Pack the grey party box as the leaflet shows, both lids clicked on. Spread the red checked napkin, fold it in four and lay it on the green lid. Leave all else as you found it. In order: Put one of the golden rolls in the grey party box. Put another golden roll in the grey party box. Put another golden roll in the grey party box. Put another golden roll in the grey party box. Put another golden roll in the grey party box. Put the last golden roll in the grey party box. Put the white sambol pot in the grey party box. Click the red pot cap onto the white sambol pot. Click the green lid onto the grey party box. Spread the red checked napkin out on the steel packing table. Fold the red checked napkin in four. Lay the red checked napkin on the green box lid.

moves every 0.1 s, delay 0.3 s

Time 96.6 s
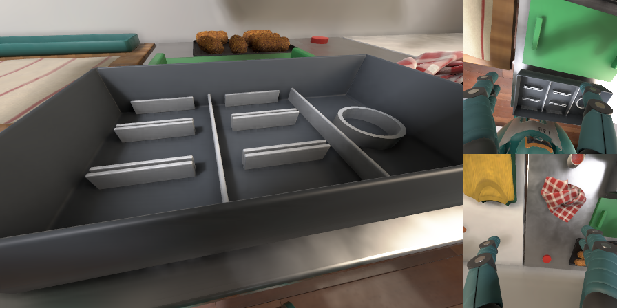C546 R592466336500600500406500466126t500425646i512574647m488574647e628433276 L482491295500600501594499533126t500575645i512426647m488426647e409442279 E481545

hold
B500499500
B498496499
B496493498
B494489497
B493485496
B492481495
B490478495
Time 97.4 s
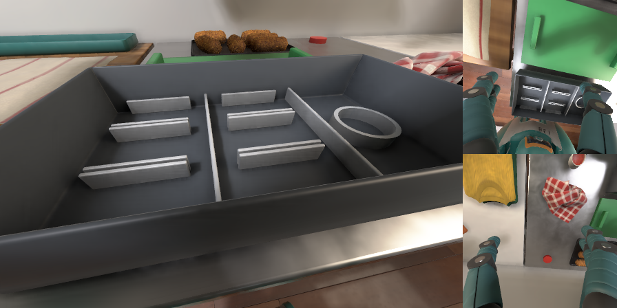C546 R593466336501600500406500466126t500425646i512574647m488574647e629433275 L483491295501600500594499533126t500575645i512426647m488426647e410442279 E481545

B488475494
B486473493
B485470492
B485468492
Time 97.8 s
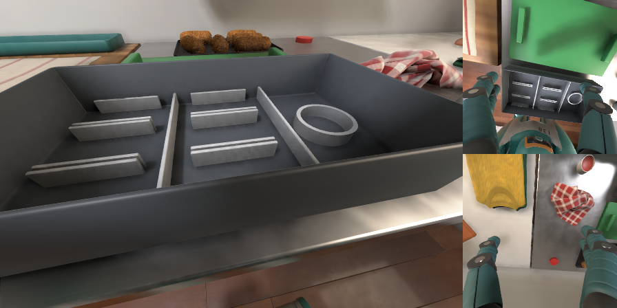C546 R598462336501600500406500466126t500425646i512574647m488574647e634430275 L488488295501600500594499533126t500575645i512426647m488426647e415438278 E481545

B484466492
B483464491
B482463490
B481462490
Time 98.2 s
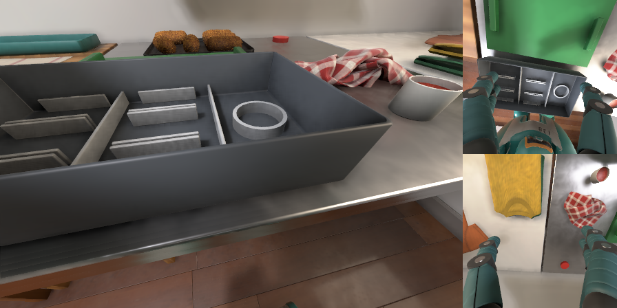C545 R595466337500600500406500467126t500425646i512574647m488574647e631433276 L485491296500600501595499532126t500575645i512426647m488426647e412442280 E481545

B481461491
B481461491
B481461490
B481462490
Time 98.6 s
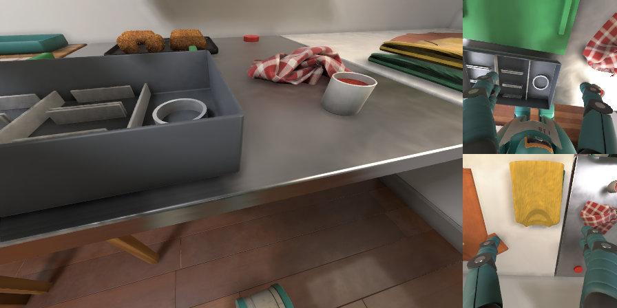C545 R596464336500600500406500467126t500425646i512574647m488574647e631431276 L485489296500600500595499532126t500575645i512426647m488426647e412439281 E481545

B482463490
B483464491
B483465491
B484467492
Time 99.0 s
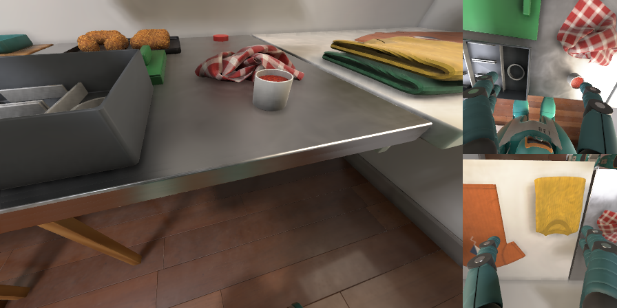C545 R595464337500600500406500467126t500425646i512574647m488574647e630432277 L484490297500600500595499532126t500575645i512426647m488426647e411440282 E481545

B485469492
B487472493
B488475494
B489478494
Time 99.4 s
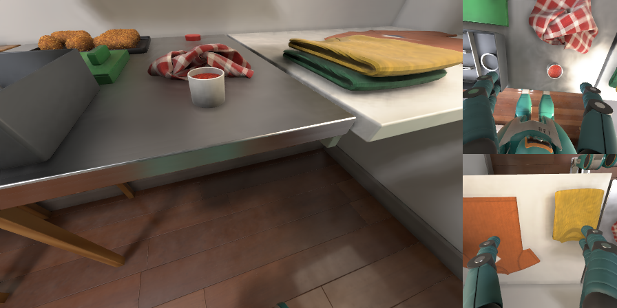C546 R592464336500600500406500467126t500425646i512574647m488574647e628431275 L482489295500600500595500532126t500575645i512426647m488426647e409439280 E481545

B491480495
B492484496
B494488497
B496491498
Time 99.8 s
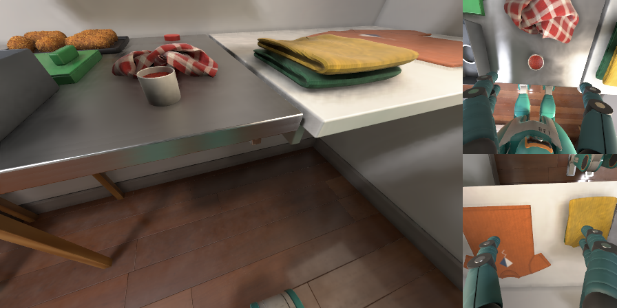C545 R595465332500600500406500467126t500425646i512574647m488574647e630432271 L485490292500600500595500532126t500575645i512426647m488426647e412440276 E481545

B498495499
hold
hold
hold
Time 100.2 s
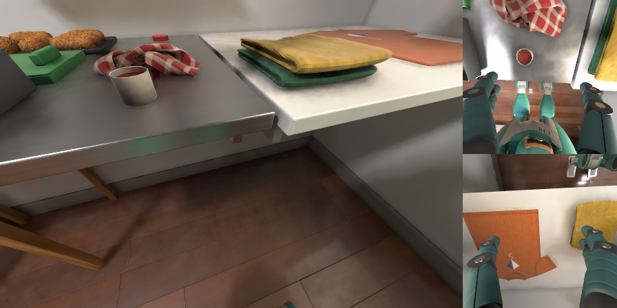C545 R594467334500600500405500468126t500425646i512574647m488574647e629435273 L483492295500600501595500531126t500575645i512426647m488426647e410443280 E481545

hold
hold
E505495
E526475
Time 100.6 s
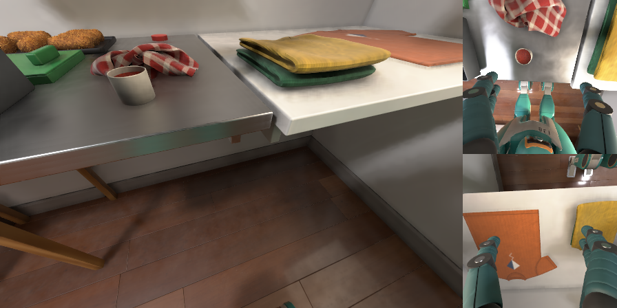C545 R594467334500600500405500468126t500425646i512574647m488574647e629435273 L483493295500600501595499531126t500575645i512426647m488426647e410443279 E481545

E557445
E590413
E614390
E621383
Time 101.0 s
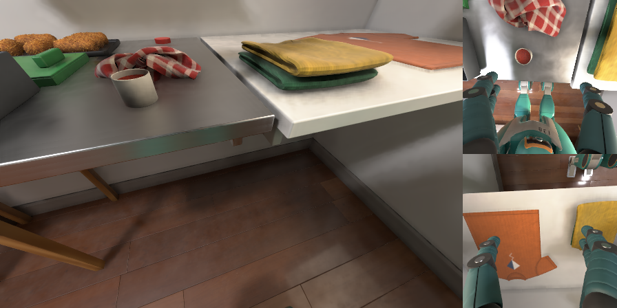C545 R595468333500600500405500469126t500425646i512574647m488574647e629435271 L484493295500600501595499530126t500575645i512426647m488426647e410443280 E483544

E611393
E583420
E548453
hold
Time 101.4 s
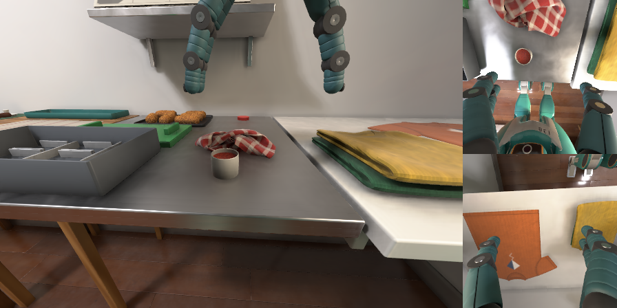C524 R623472291500600500400500505126t500425646i512574647m488574647e633439221 L505497295501600500600499494126t500575645i512426647m488426647e432447308 E507520

hold
hold
hold
hold
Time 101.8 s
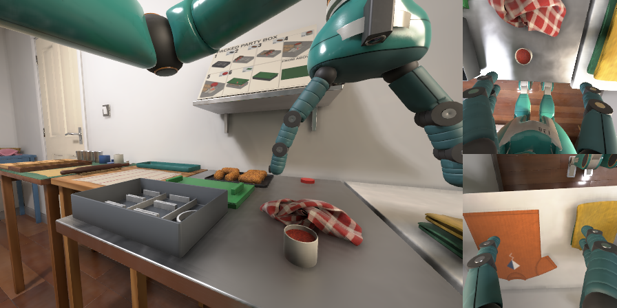C504 R639481246500600499408500538126t500425646i512574647m488574647e625448177 L530506289501600500592499461126t500575645i512426647m488426647e465457326 E523504

hold
L497501509501500500500t500493500i500507500m500507500
L492502519502500499500t500488500i500512500m500512500
L487504532504500498500t500488500i500512500m500512500
L484505542505499498500t500490500i500511500m500511500
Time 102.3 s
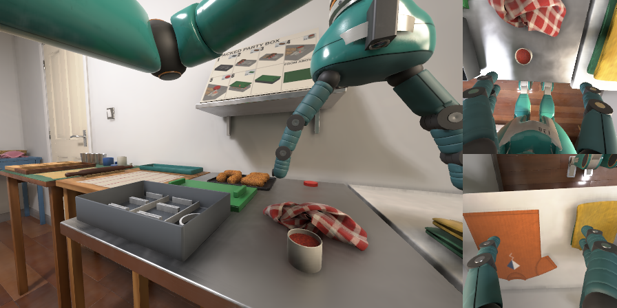C503 R640481244500600499408500539126t500425646i512574647m488574647e625449175 L531506289501600500591499460126t500575645i512426647m488426647e466457327 E524504

L481507549506499498500t500493500i500511500m500511500
L480507551506499498500t500495500i500511500m500511500
L480507552506500498500t500495500i500511500m500511500
L480506552507500497500t500494500i500511500m500511500
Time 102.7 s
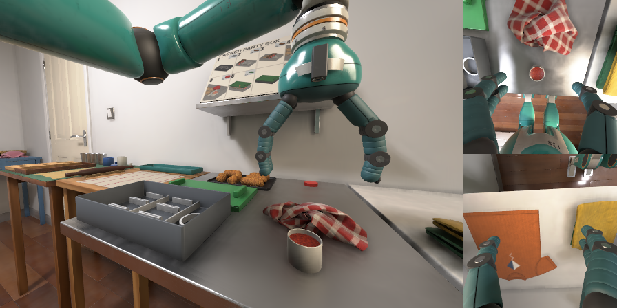C503 R640481244500600500408500539126t500425646i512574647m488574647e625449175 L525508304503600506592500460103t500561646i512441647m488441647e457458329 E524504

L480506551507499497500t500493500i500511500m500511500
L480506551506499497500t500492500i500511500m500511500
L480507551506499498500t500491500i500510500m500510500e474502497
L480507551507500498500t500491500i500505500m500505500e476501496
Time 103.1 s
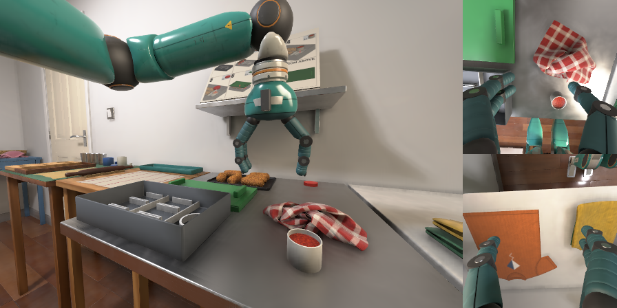C503 R640481244500600500408500539126t500425646i512574647m488574647e625449175 L516511327507599515592500461083t500554646i512454647m488454647e441461330 E524504

L480506551507500498500t500491500i500504500m500504500
L480505552507499497500t500491500
L480508551506499497500t500499499i500503499m500503499
L481507552506499497500t500491498i500510498m500510498
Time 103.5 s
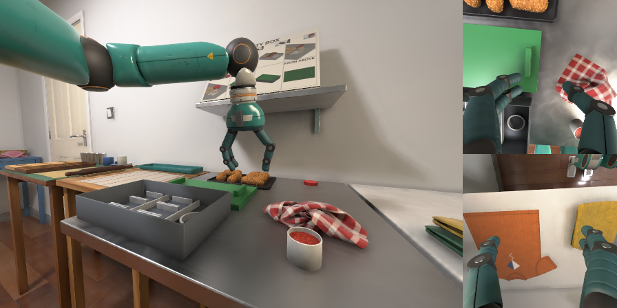C503 R640480244500600500408500539126t500425646i512574647m488574647e625449176 L508513349510596524592500461064t500544646i512464647m488464647e429462329 E524504

L484509552506500498500t500498500i500502500m500502500
L488511552506500498500t500489498i500506499m500506499
L494513550t500500501i500496501m500496501
L498514547503499499500
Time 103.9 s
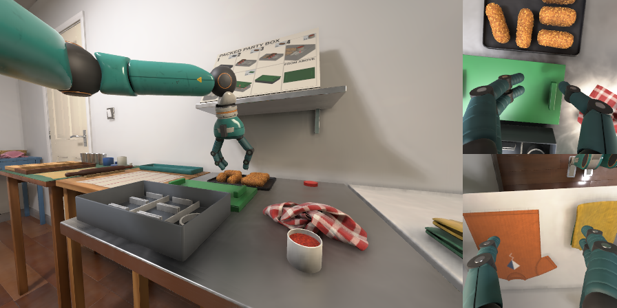C503 R640481244500600499408500539126t500425646i512574647m488574647e625449175 L500517372513594533593500463051t500537645i512469646m488469646e422465327 E524504

L502513536t500503501
L503510524
L503505512
hold
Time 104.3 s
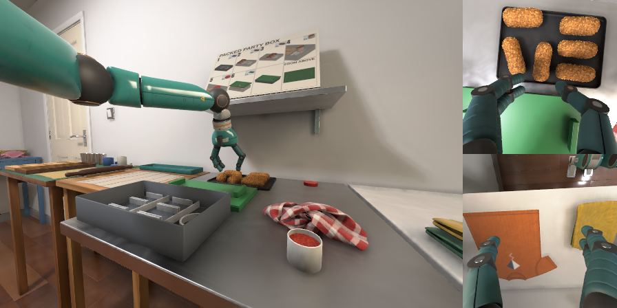C503 R640481244500600499408500539126t500425646i512574647m488574647e625449175 L497522393515592537593500463050t500534646i512468647m488468647e426469329 E524504

hold
hold
L505501503501503499500t500496500i500503500m500503500
L510503507501506499500t500494499i500505499m500505499
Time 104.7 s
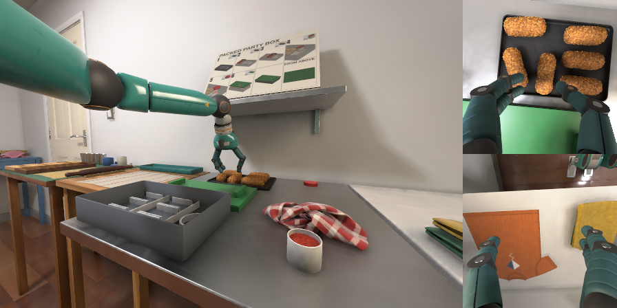C503 R640481244500600499408500539126t500425646i512574647m488574647e625449175 L498524398515591538593500463051t500535646i512467647m488467647e430471330 E524504

L513508510502507499500t500497500i500503500m500503500
L513511511502507499500t500492498i500506499m500506499
L509514508501505499500t500501500i500500501m500500501
L504514505t500501500i500499500m500499500
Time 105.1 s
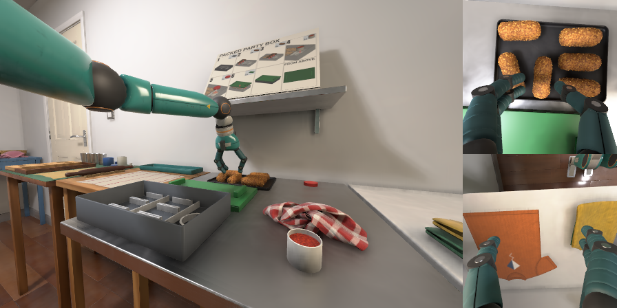C503 R640481244500600499408500539126t500425646i512574647m488574647e625449175 L501525400518591538591500458045t500531645i512470646m488470646e432472330 E524504

L501514504
L501513503i500499500m500499500
L501508501
hold
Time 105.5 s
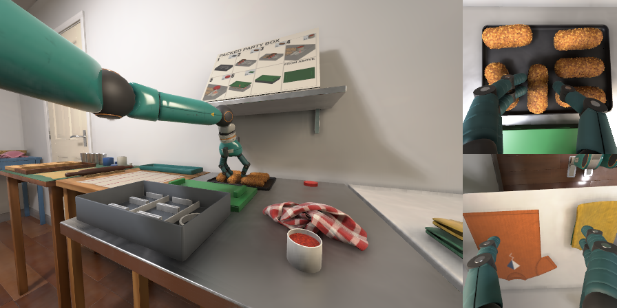C503 R640481244500600499408500539126t500425646i512574647m488574647e625449175 L504531403521590538588500453043t500530645i512471647m488471647e436476331 E524504

hold
hold
Lt500497500i500504500m500504500
Lt500489500i500512500m500512500
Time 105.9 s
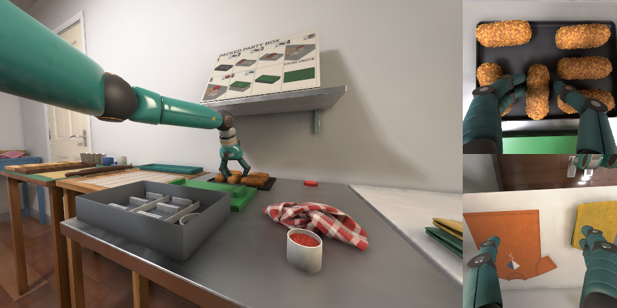C503 R640481244500600499408500539126t500425646i512574647m488574647e625449175 L504533404521590538588500453043t500531645i512470647m488470646e437477331 E524504

Li500512500
Lt500489500i500512500m500512500
Lt500499499i500501499m500501499
Lt500496498i500502498m500503498
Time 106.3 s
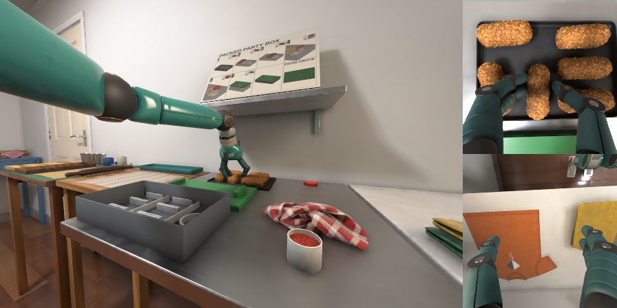C503 R640481244500600499408500539126t500425646i512574647m488574647e625449175 L504533404521590538588500453033t500525645i512476647m488475647e437477331 E524504

Lt500495498i500502498
Lt500493498i500505499m500505499
hold
hold
hold
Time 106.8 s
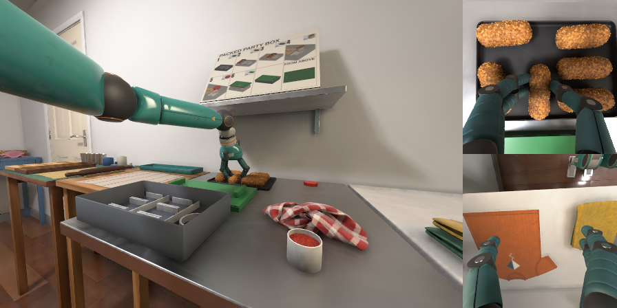C503 R640481244500600499408500539126t500425646i512574647m488574647e625449175 L504533404521590538588500453030t500524645i512477646m488477646e437477331 E524504

hold
hold
hold
L500499500
L499492498
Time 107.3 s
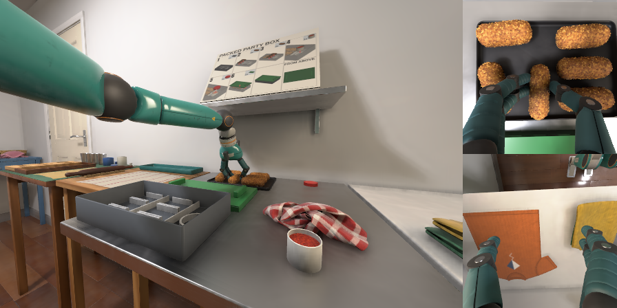C503 R640481244500600499408500539126t500425646i512574647m488574647e625449175 L504533404521590538588500453028t500523645i512478647m488478646e437477331 E524504

L496483494
L488475485501500500500
L478474476t500497499i500503499m500502499e464480494
L469478469500497500500t500496499m500503499
